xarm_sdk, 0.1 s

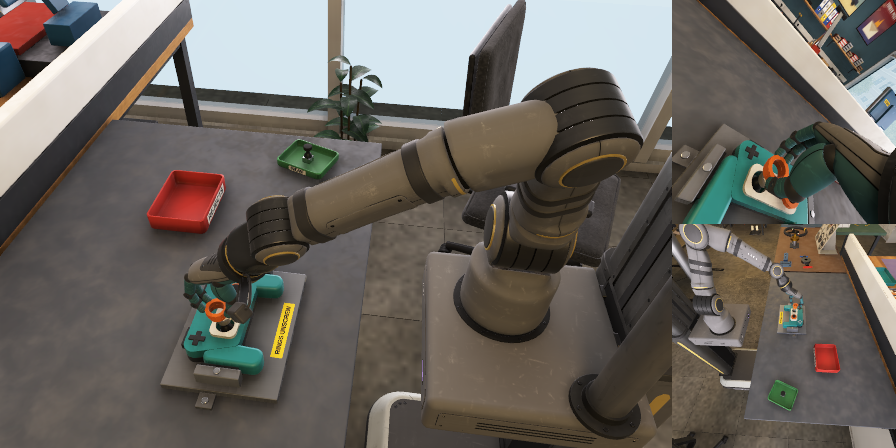R 479 118 974, 0 0 -100, 96 -29 0, 25, tips 11 21 104, 20 59 105, 4 59 105. Base. Camera 263 524 1560, 8 -71 -70, -99 -13 1
arm.set_servo_cartesian([479.2, 118.2, 974.1, 179.9, 0.2, 72.9])
arm.set_gripper_position(265)
arm.move_thumb(11.4, 21.1, 104.1)
arm.move_index(19.9, 58.5, 105.0)
arm.move_middle(4.5, 59.0, 104.9)
base.move(0.0, 0.0, 0.0)

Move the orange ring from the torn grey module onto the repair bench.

arm.set_servo_cartesian([526.4, 139.4, 974.9, 179.8, 0.2, 82.4])
arm.set_gripper_position(107)
arm.move_thumb(13.0, 40.8, 98.2)
arm.move_index(19.0, 48.7, 102.7)
arm.move_middle(5.4, 48.5, 101.0)
